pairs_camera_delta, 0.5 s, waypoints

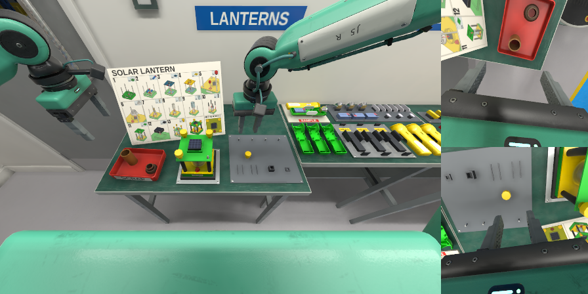R 90 -60 481, -1 62 79, -100 6 -6, 38. L -360 -68 429, 0 61 79, 1 79 -61, 90. Base. Head 0 52. Camera 513, 0 -61 -79

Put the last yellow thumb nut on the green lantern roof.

R: position x=+21 y=+60 z=+75 rotation rx=+0.0 ry=-31.2 rz=-40.2 | L: position x=-1 y=+0 z=+1 | base forward=+0 left=+0 turn_left=+0.0
